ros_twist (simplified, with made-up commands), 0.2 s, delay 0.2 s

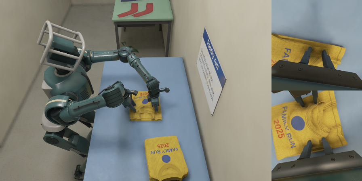R 411 -2 807, 44 -1 -90, -1 -100 1, 35. L 558 -4 804, 14 0 -99, -1 -100 0, 36. Base. Camera 455 -904 1906, -2 69 -72, 100 0 -3

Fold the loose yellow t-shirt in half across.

right_twist: {linear: {x: 0.000, y: 0.000, z: 0.000}, angular: {x: 0.00, y: 0.00, z: 0.00}}
right_gripper: {position: 0.030}
left_twist: {linear: {x: 0.000, y: 0.000, z: 0.000}, angular: {x: 0.00, y: 0.00, z: 0.00}}
left_gripper: {position: 0.030}
cmd_vel: {linear: {x: 0.000, y: 0.000}, angular: {z: 0.00}}
